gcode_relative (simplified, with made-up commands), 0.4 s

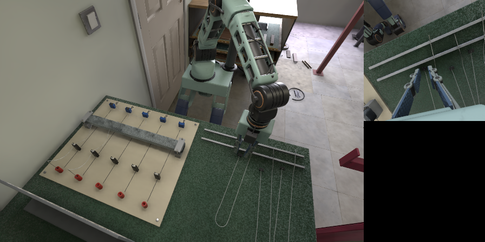R 485 288 41, 0 0 -100, 13 99 0, 25. Base. Camera 873 201 644, -58 -23 -78, -35 94 -2

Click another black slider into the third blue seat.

G91 G1 X0.0 Y0.2 Z-9.8 A0.0 B0.0 C-0.5 S25.0
